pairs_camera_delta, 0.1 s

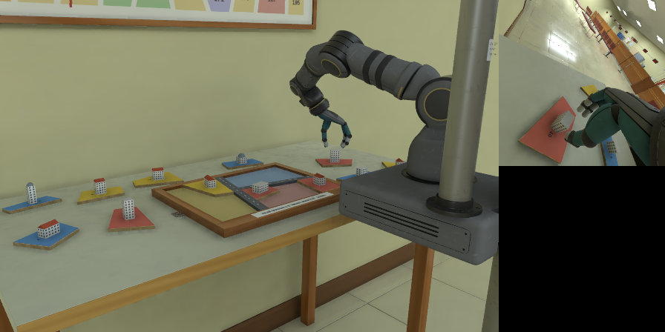R 269 -71 1406, 1 97 26, 100 1 -5, 38, tips 13 14 104, 18 64 105, 3 65 105. Base. Camera 378, 0 -96 -27

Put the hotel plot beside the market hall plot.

position x=+2 y=-1 z=+11 rotation rx=+0.2 ry=+1.1 rz=+0.5 grip=-1 thumb thumb_x=+0 thumb_y=+0 thumb_z=+0 index index_x=+0 index_y=+0 index_z=+0 middle middle_x=+0 middle_y=+0 middle_z=+0
